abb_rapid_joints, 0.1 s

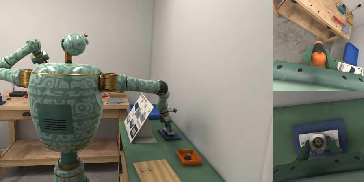R joints 80 73 -114 75 86 -57 -79, 413 -624 53, 13 -33 -94, -93 -37 1, 48. L joints 86 71 -36 130 132 -132 130, 402 328 489, 65 -1 -76, 38 -86 33, 33. Torso joints 429. Base. Camera -1172 -480 686, 97 7 -21, 8 -100 4
T_ROB_R: MoveAbsJ [79.6,72.6,-114.1,74.7,85.7,-56.8,-79.3], vmax, fine, tool0;
T_ROB_R: g_MoveTo 47.6;
T_ROB_L: MoveAbsJ [85.6,70.6,-36.0,130.1,132.1,-131.9,130.3], vmax, fine, tool0;
T_ROB_L: g_MoveTo 32.5;
Set_torso [428.8];
Set_base [0.0,0.0,0.0];

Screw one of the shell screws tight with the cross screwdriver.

T_ROB_R: MoveAbsJ [79.5,72.5,-114.1,74.6,85.8,-56.6,-79.4], vmax, fine, tool0;
T_ROB_R: g_MoveTo 38.9;
T_ROB_L: MoveAbsJ [85.7,70.6,-36.0,130.1,132.1,-131.9,130.4], vmax, fine, tool0;
T_ROB_L: g_MoveTo 0.0;
